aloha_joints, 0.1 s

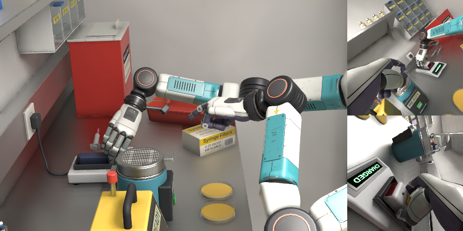R joints 76 26 -35 39 83 -77 -99, 745 -248 972, 48 3 -88, 2 100 5, 45, tips 14 17 122, 21 76 123, 4 78 123, -14 67 119, -27 70 108. L joints 70 24 -51 132 29 -94 51, 486 -34 1115, 44 -18 -88, -79 38 -47, 0, tips 33 -78 94, 29 -110 116, 5 -29 74, -8 -26 68, -19 -28 64. Torso joints 371. Camera 497 1218 1655, 5 -93 -36, -100 -4 -4
[1.216, 0.413, -0.892, 2.312, 0.498, -1.647, 0.892, 0.00, 0.033, -0.078, 0.094, 0.029, -0.110, 0.116, 0.005, -0.029, 0.074, -0.008, -0.026, 0.068, -0.019, -0.028, 0.064, 1.328, 0.458, -0.602, 0.683, 1.443, -1.350, -1.733, 0.49, 0.014, 0.017, 0.122, 0.021, 0.076, 0.123, 0.004, 0.078, 0.123, -0.014, 0.067, 0.119, -0.027, 0.070, 0.108, 0.371]

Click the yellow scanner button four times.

[1.217, 0.412, -0.891, 2.310, 0.498, -1.647, 0.892, 0.00, 0.033, -0.078, 0.094, 0.029, -0.110, 0.116, 0.005, -0.029, 0.074, -0.008, -0.026, 0.068, -0.018, -0.028, 0.065, 1.323, 0.460, -0.600, 0.686, 1.443, -1.345, -1.738, 0.33, 0.022, 0.065, 0.099, 0.020, 0.042, 0.114, 0.005, 0.059, 0.117, -0.013, 0.065, 0.119, -0.027, 0.070, 0.108, 0.371]
